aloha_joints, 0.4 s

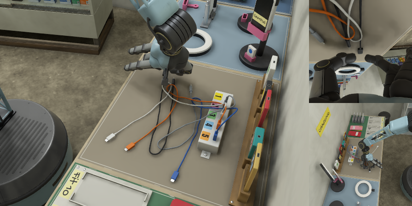R joints -11 59 -12 80 43 63 148, 789 163 33, -21 44 -87, -97 -16 15, 22, tips 0 -24 158, 30 125 157, 0 22 160, -30 125 157. Torso joints 521. Camera 1022 -598 721, -23 64 -73, 94 33 -1
[-0.184, 1.027, -0.213, 1.391, 0.746, 1.092, 2.591, 0.15, 0.000, -0.024, 0.158, 0.030, 0.125, 0.157, 0.000, 0.022, 0.160, -0.030, 0.125, 0.157, 0.521]

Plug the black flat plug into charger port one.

[-0.185, 1.039, -0.208, 1.392, 0.747, 1.082, 2.579, 0.15, 0.000, -0.024, 0.158, 0.030, 0.125, 0.157, 0.000, 0.022, 0.160, -0.030, 0.124, 0.157, 0.521]
